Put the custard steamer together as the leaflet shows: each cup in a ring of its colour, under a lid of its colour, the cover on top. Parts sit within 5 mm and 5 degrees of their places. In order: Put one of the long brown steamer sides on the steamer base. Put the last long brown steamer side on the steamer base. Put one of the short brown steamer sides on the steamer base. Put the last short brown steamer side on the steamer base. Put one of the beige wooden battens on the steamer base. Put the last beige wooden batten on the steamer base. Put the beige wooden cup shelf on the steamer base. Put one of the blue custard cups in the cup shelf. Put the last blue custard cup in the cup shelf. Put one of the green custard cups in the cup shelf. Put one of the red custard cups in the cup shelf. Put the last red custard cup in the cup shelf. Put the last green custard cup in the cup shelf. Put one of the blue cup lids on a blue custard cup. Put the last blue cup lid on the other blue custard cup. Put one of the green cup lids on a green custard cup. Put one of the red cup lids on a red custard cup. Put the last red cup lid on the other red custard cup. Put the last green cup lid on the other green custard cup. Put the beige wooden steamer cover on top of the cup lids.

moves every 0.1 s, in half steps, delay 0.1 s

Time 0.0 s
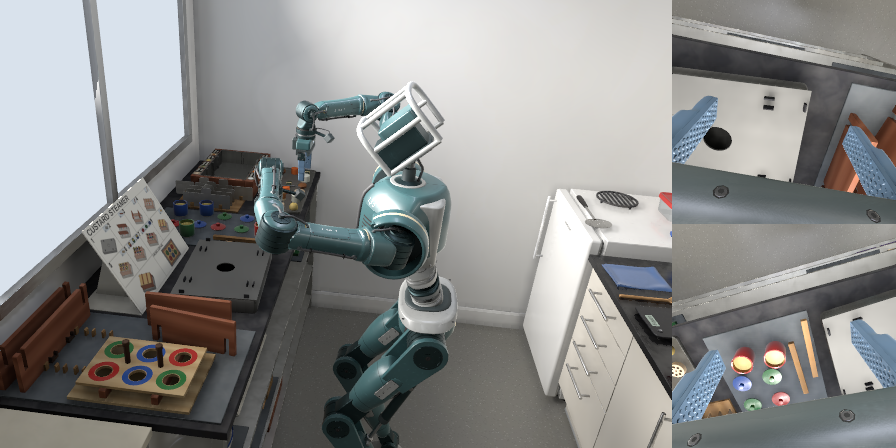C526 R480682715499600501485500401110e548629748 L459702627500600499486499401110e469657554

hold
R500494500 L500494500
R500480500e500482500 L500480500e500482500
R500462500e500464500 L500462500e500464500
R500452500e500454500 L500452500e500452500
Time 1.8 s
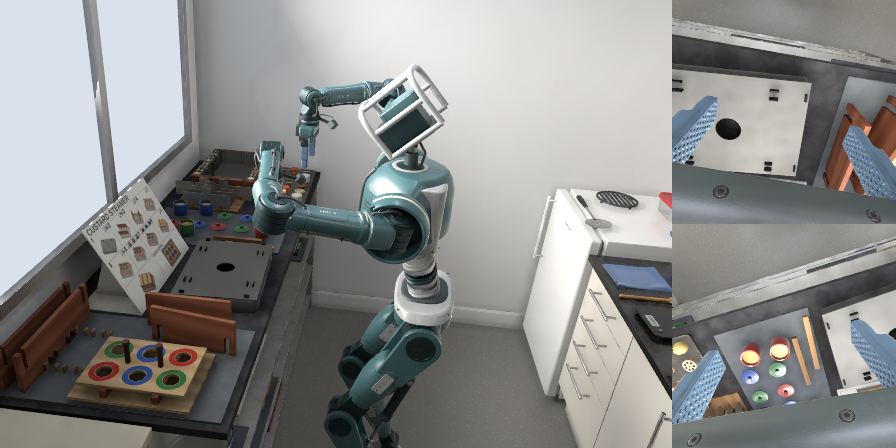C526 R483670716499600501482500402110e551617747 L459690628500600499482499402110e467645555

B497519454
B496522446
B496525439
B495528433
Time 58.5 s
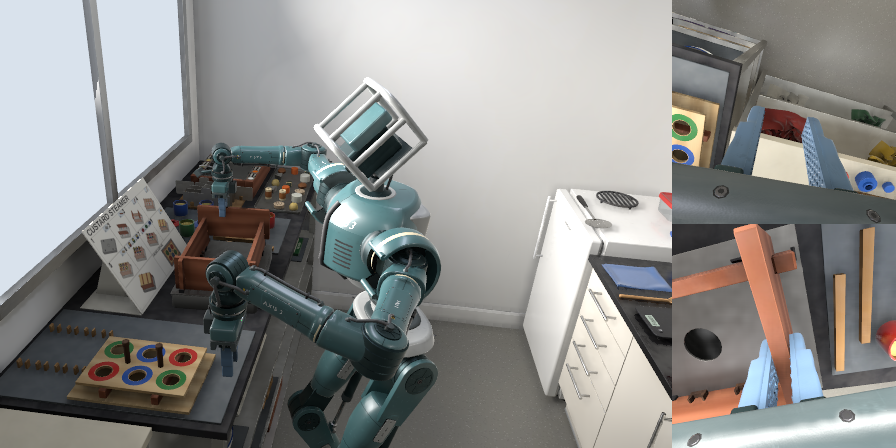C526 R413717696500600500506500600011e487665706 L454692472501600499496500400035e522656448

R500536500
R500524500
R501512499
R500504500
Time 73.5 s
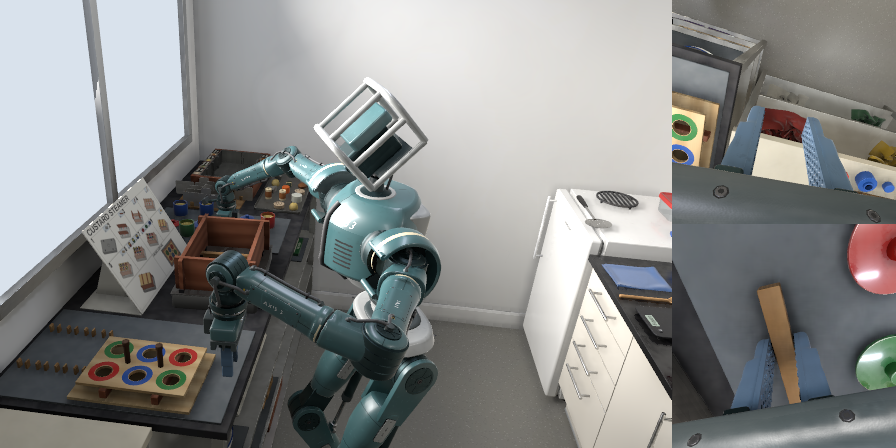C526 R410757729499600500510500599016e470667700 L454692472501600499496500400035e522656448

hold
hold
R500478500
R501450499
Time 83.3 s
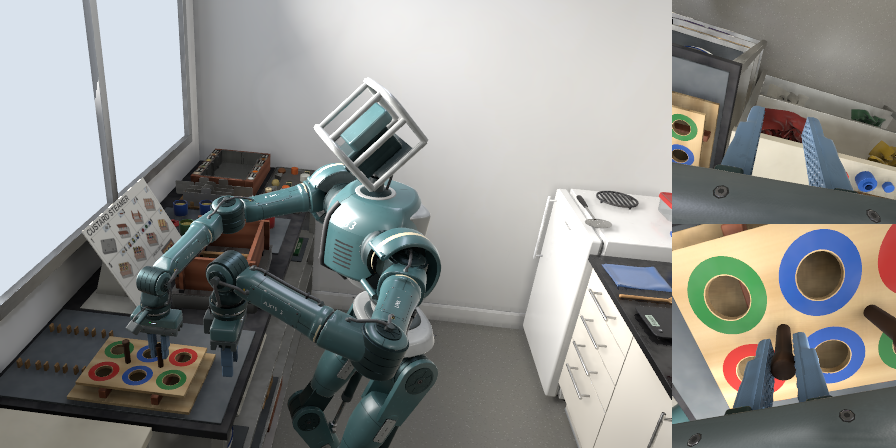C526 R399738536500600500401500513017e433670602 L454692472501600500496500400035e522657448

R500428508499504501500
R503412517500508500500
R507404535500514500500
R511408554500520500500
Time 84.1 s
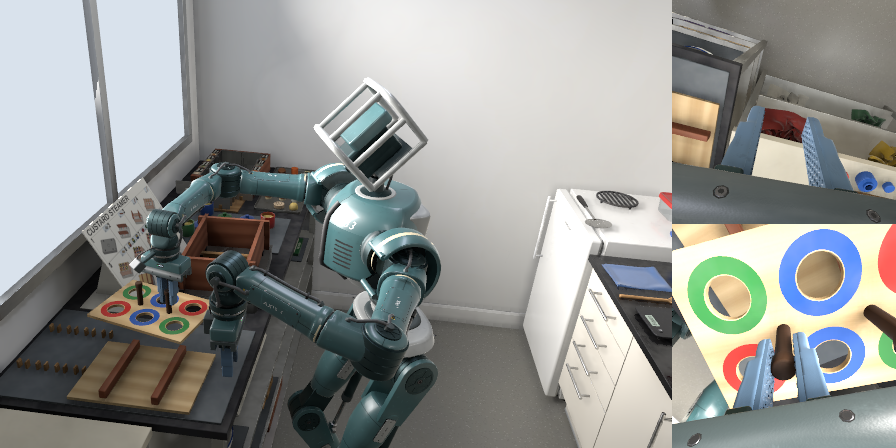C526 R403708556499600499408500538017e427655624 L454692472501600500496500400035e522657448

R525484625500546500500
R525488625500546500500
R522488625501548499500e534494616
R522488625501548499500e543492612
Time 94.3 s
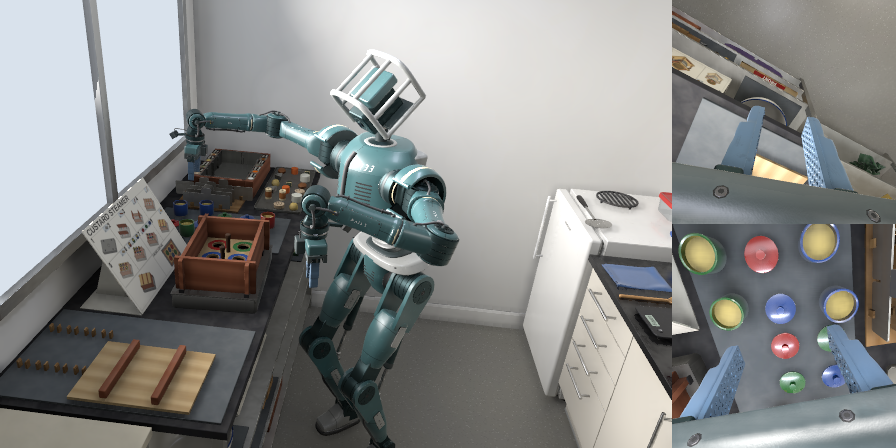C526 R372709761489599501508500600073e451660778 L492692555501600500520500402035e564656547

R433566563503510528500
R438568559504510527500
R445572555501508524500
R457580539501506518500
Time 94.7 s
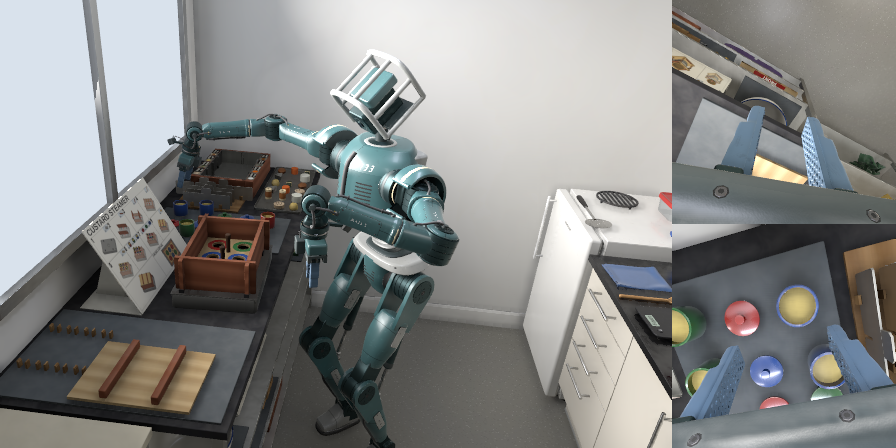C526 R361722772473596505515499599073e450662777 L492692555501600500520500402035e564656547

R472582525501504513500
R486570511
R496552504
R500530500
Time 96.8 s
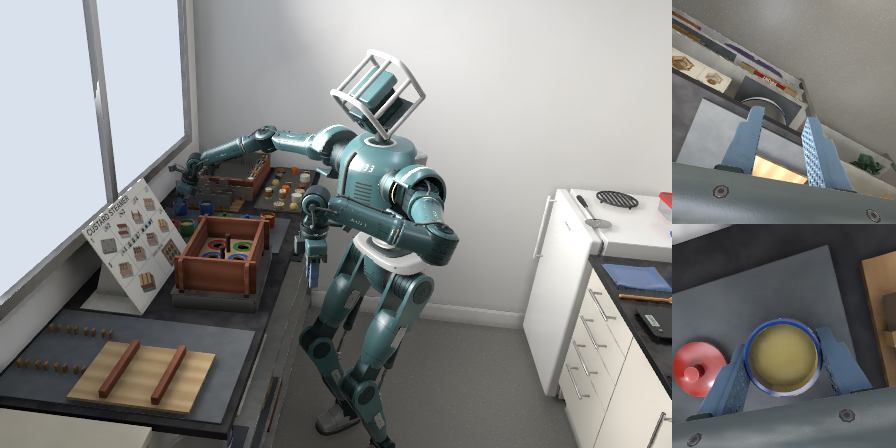C526 R355750776466594506517500599055e444671770 L492692555501600500520500402035e564656547

R506428489
R511410475
R520410455
R529422435
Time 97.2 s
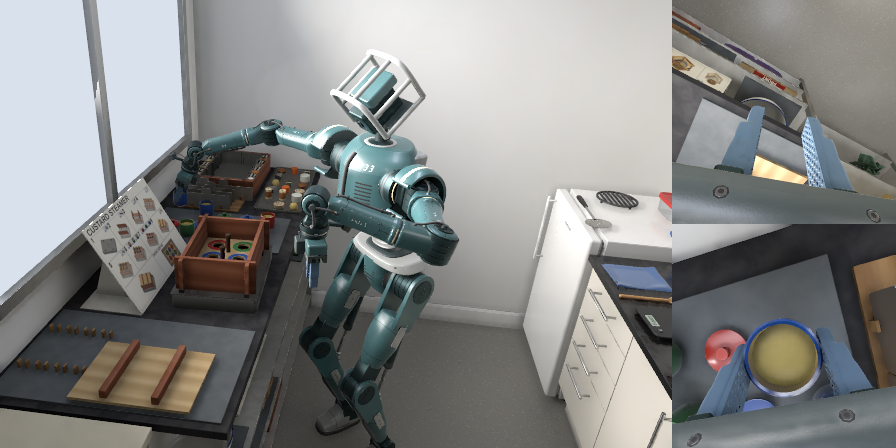C526 R357735773466594506517500599055e448666774 L492692555501600500520500402035e564656547

R536442417
R540456407
R544468403
R546470401
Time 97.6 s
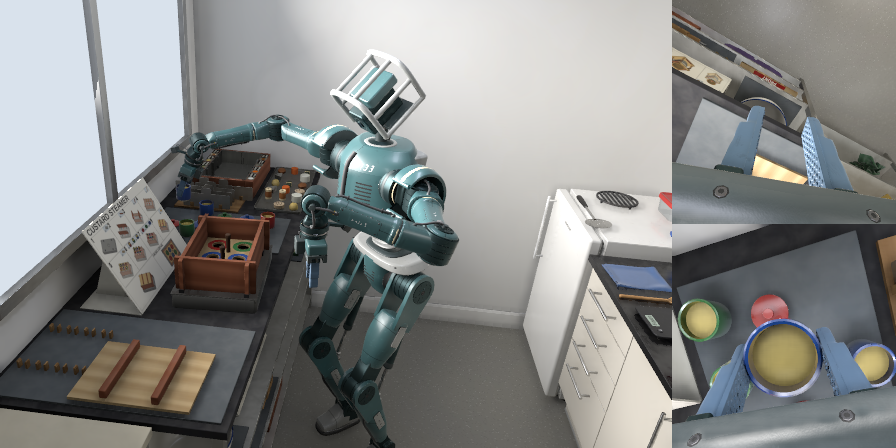C526 R366722753465594506517500599055e453663780 L492692555501600500520500402035e564656547

R546472401
R543472401
R543472401e482492484 Le501500501
R543470401e475492480
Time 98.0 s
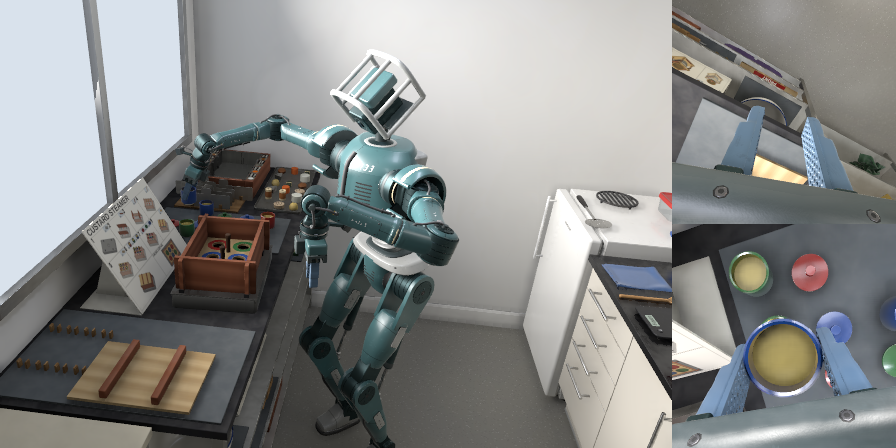C526 R374717735465594506517500599055e452663779 L492692555501600500520499402035e564656547

R546470401500500500500e472492474
R546472401e468494467
R543470401e465490462 Le499498501
R544472403
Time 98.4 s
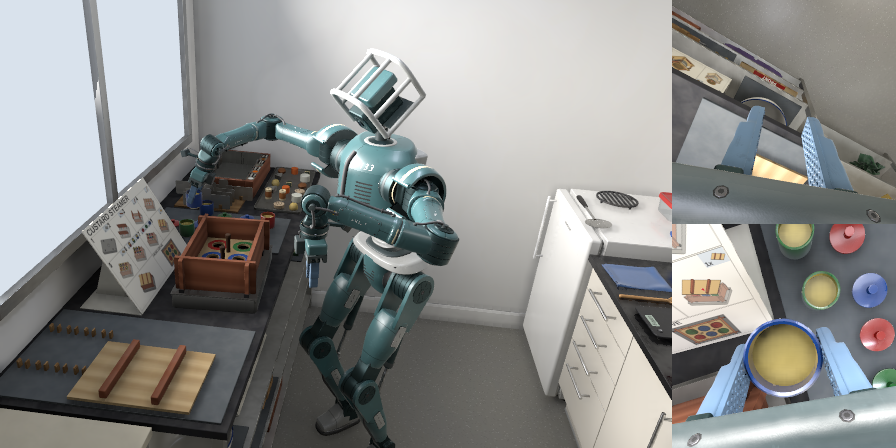C526 R385711712465594506517500599055e445660771 L492692555501600500520499402035e564656547

R544470403
R544470403
R543470401
R543470401
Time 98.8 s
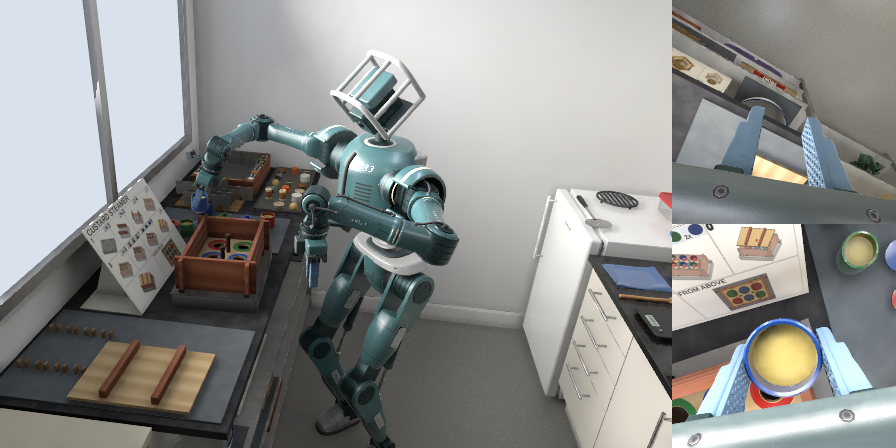C526 R393705694465594506517500599055e438659763 L492692555501600500520500402035e564656547

R544470403e464480423
R546472404e468476419
R543478407
R539490411
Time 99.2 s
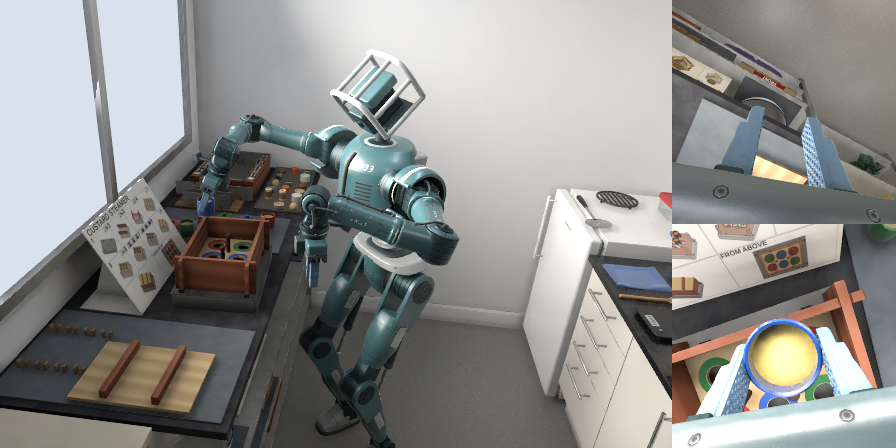C526 R403699671466594506517500599055e429654742 L492692555501600500520499402035e564656547

R530516431
R520542455
R510550479
R504542493
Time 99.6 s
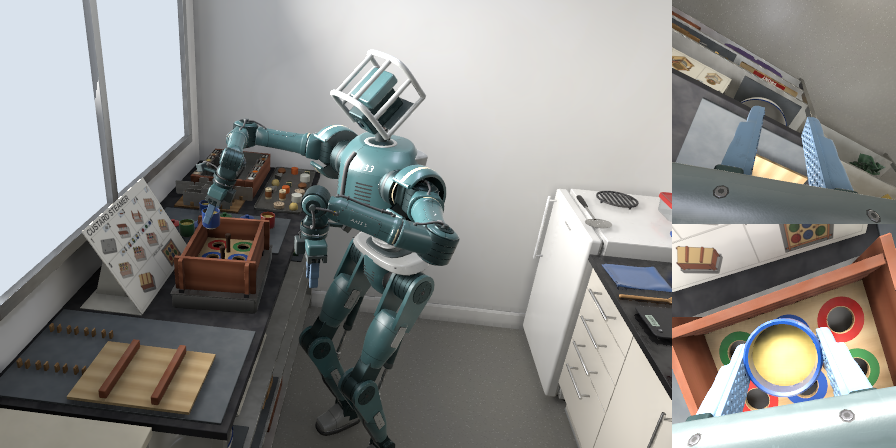C526 R408705661466594506517500599055e427657732 L492692555501600500520499402035e564656547

R501524499
hold
hold
hold
R500520500
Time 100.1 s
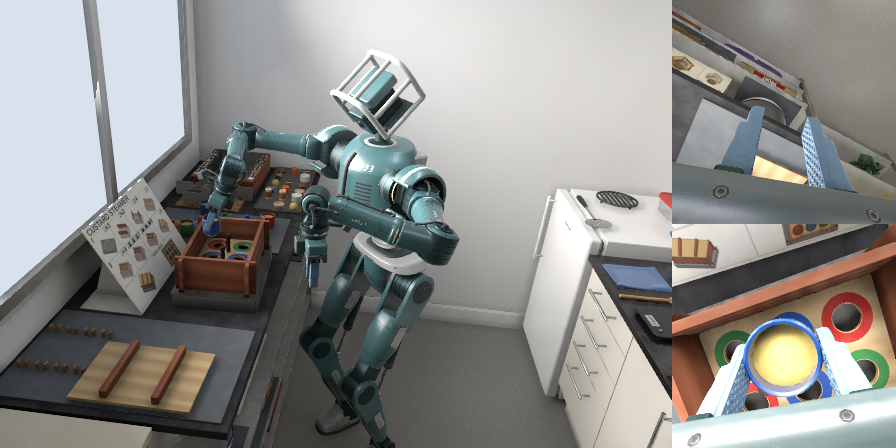C526 R408709660466594506517500599055e427658732 L492692555501600500520500402035e564656547

R499544501500500503500
R499566501
R500574500
R501572499
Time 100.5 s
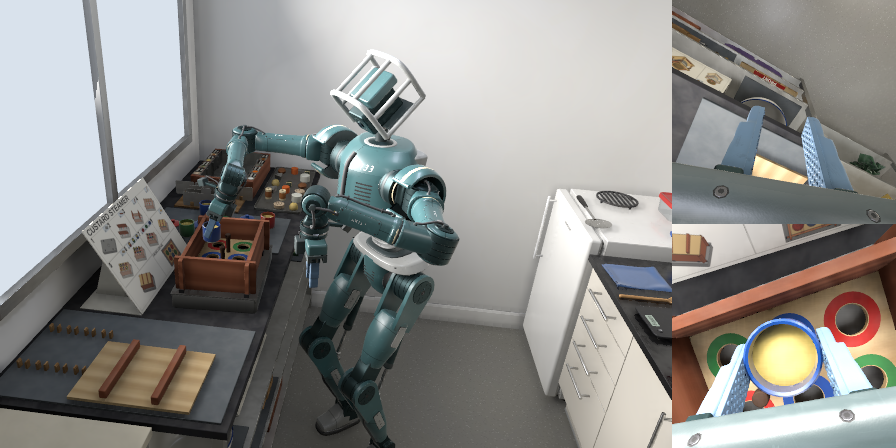C526 R408717661465593506517500599055e427662732 L492692555501600500520500402035e564656547

R500562500e500518494
R500544500e500510497
R500528500
R500514500
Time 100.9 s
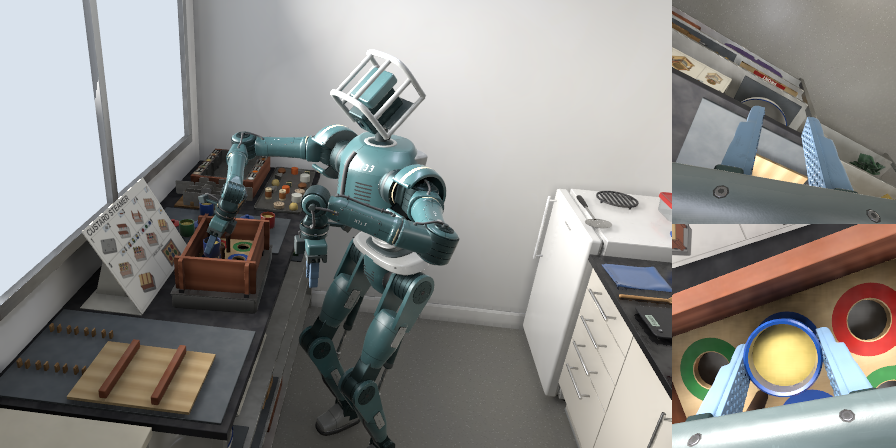C526 R408730660464593506517501599055e427666731 L492692555501600500520500402035e564656547

R500504500500500500510
hold
hold
hold
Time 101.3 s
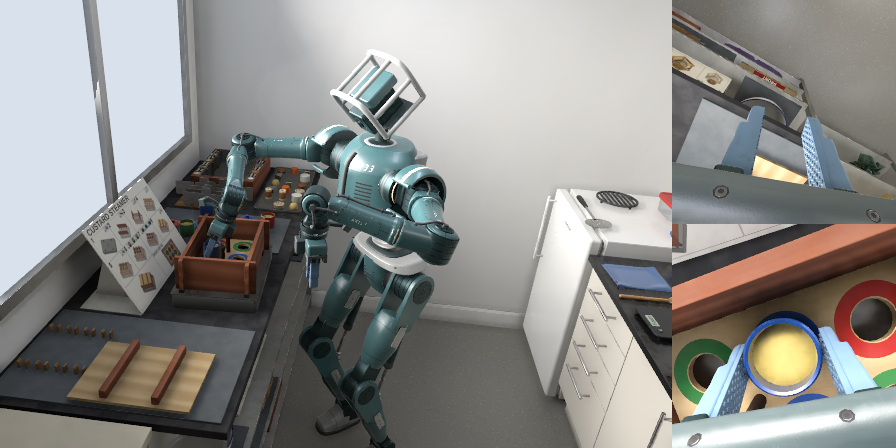C526 R408732660465593506517500599064e427667731 L492692555501600500520500402035e564656547

hold
hold
R500478500
R499450501500500500508
R496422507
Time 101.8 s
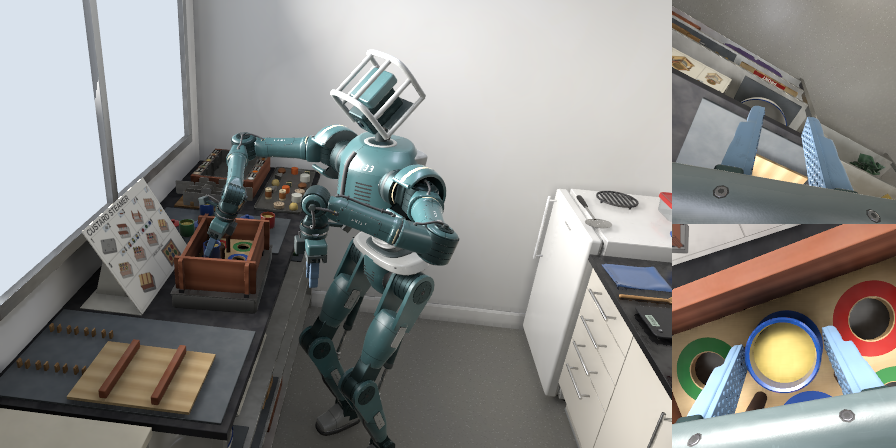C526 R408729660465593506517501599065e427667731 L492692555501600500520500402035e564656547

R494414517500498497500
R484430538500496494500
R473460561500496494500
R464486583501496493500
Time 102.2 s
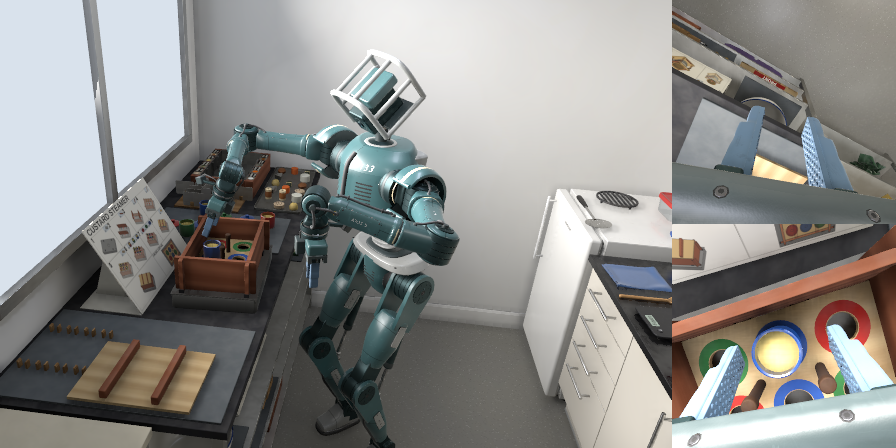C526 R405713668467594505515500599073e428660740 L492692555501600500520500402035e564656547

R461498595501496493500
R463504599500494492500
R464506600500494492500
R466506602501494490500
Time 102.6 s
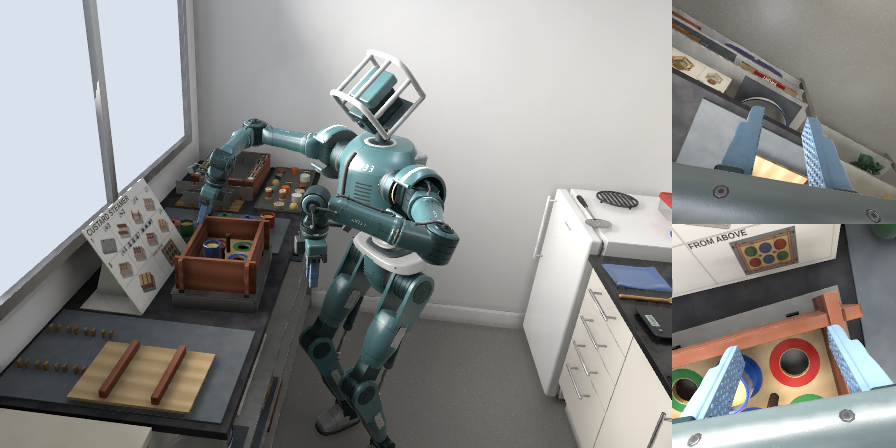C526 R398713686472596504511499599073e433661753 L492692555501600500520500402035e564656547

R466506602500494492500
R467506603500494492500
R471508605500494492500
R474510605501494490500
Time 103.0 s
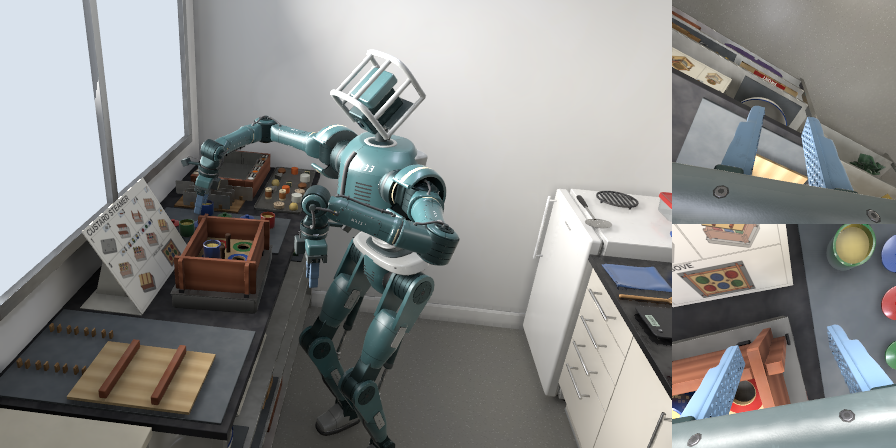C526 R390715710479598503506499600073e444662770 L492692555501600500520500402035e564656547

R476510603500494492500
R478510603500494492500
R481512606500494492500
R483514605500494492500
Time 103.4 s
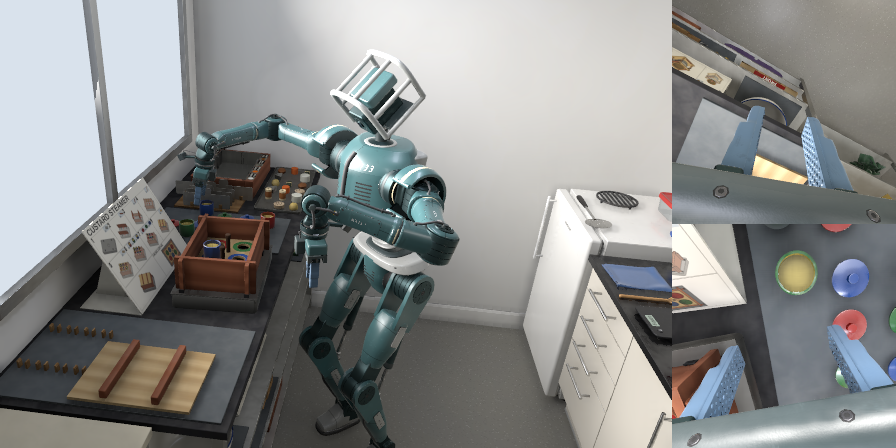C526 R386717729484599502502498600073e450662777 L492692555501600500520500402035e564656547

R484514606500494492500
R487516606500492492500
R490518606500492492500
R494518605500494492500
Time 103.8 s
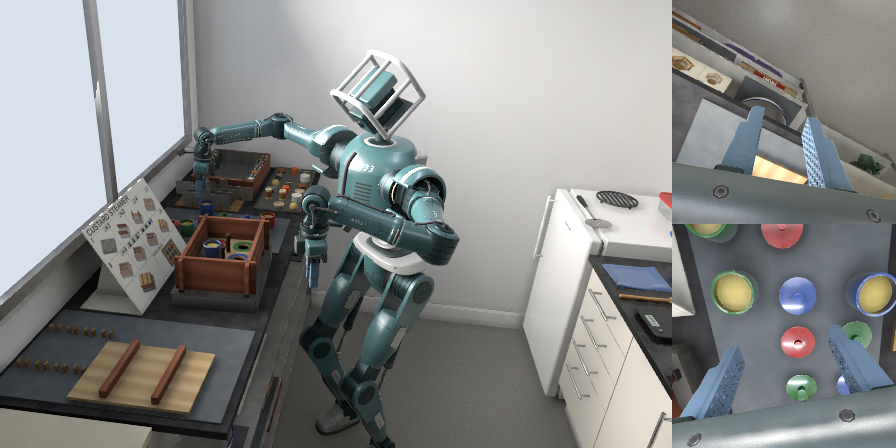C526 R383720751490600501497499600073e455662782 L492692555501600500520500402035e564656547

R497520605500494492500
R498522598499494490500
R500530588500494492500
R500550562500494494500
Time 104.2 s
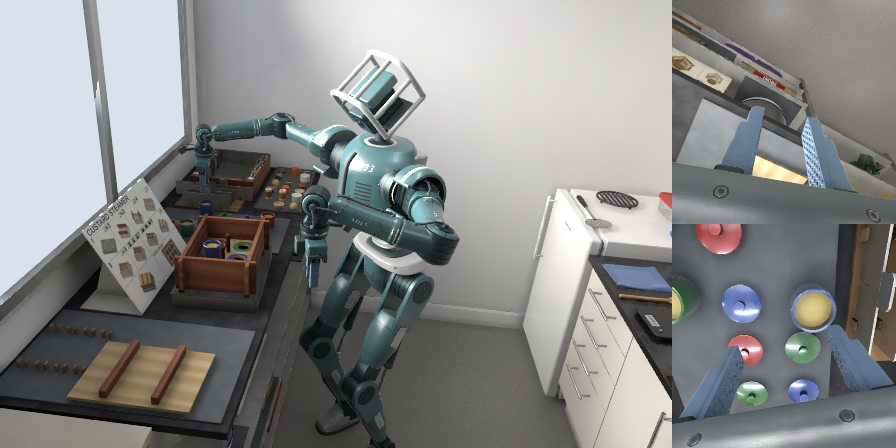C526 R382724772497600499493500600073e457662783 L492692555501600500520500402035e564656547

R501570538
R500568517
R500554506501500499500
R500528500
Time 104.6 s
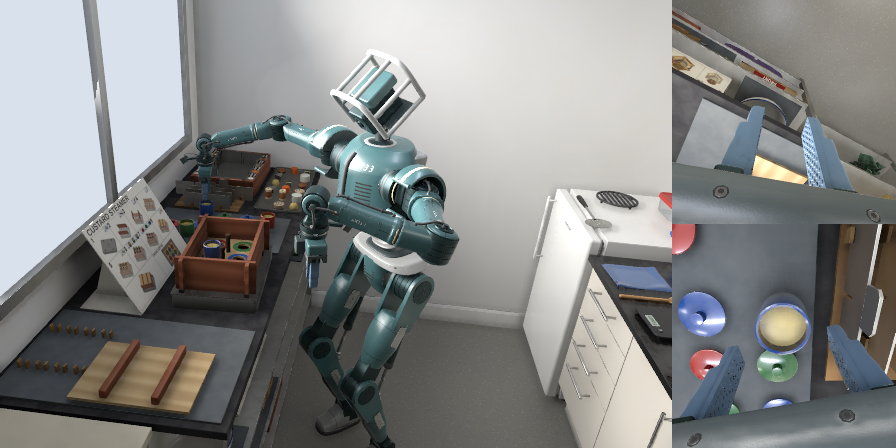C526 R382737780499600499491500600073e455664782 L492692555501600500520500402035e564656547

R500510500
hold
hold
R499522499
R500544497
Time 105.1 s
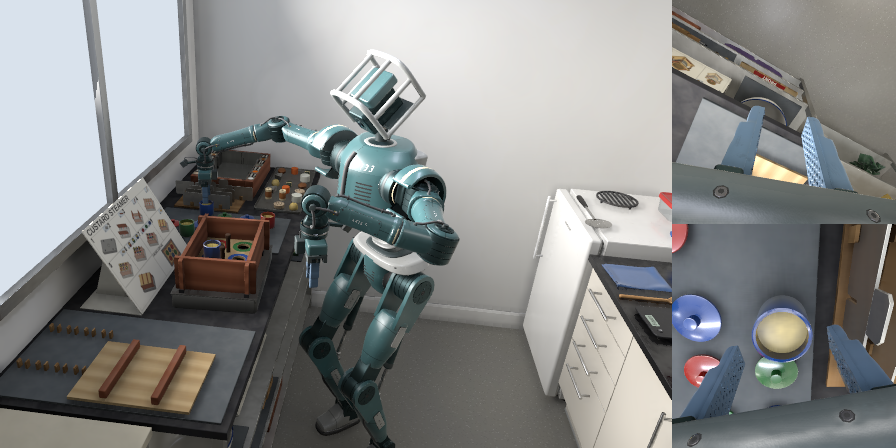C526 R382740780500600500491500600073e454664781 L492692555501600500520500402035e564656547

R500552497
R500542500
R500526500
R500510500500500503473
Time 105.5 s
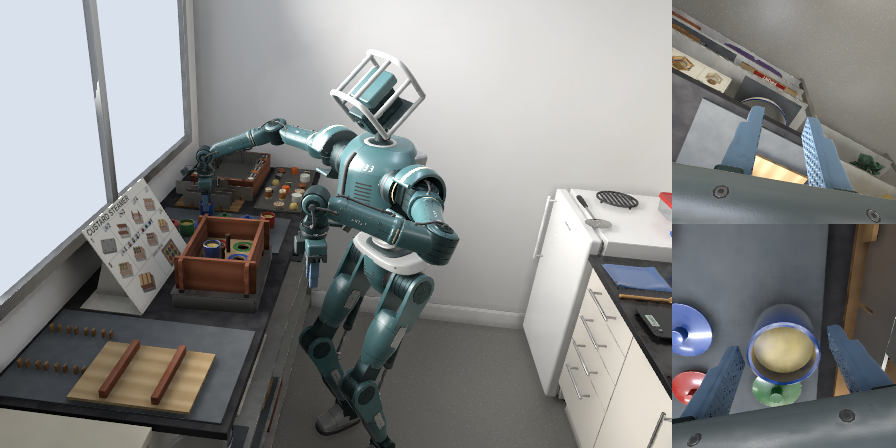C526 R382749779500600500491500600073e452667778 L492692555501600500520500402035e564656547

R500504500
R500502500500500500500
hold
hold
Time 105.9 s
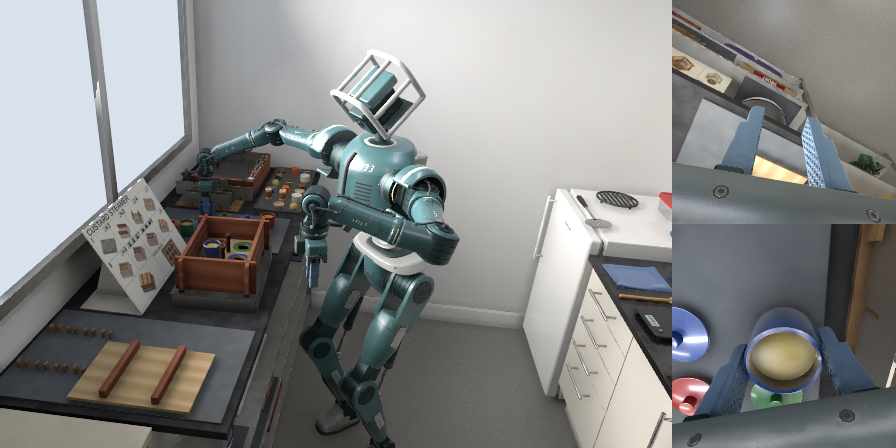C526 R382750779499600500491500600056e452667778 L492692555501600500520500402035e564656547

hold
hold
R500480500
R500454497
R506426489
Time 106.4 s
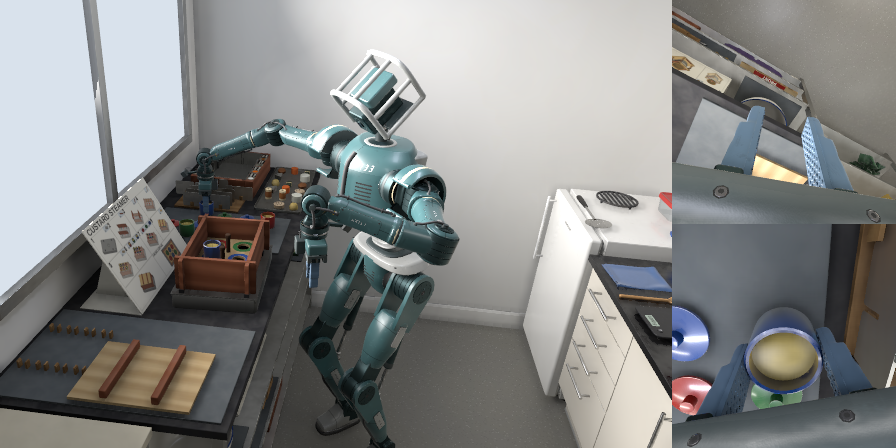C526 R382748779499600500490500600055e453666779 L492692555501600500520500402035e564656547

R510410473
R519410451
R527422431
R536442414
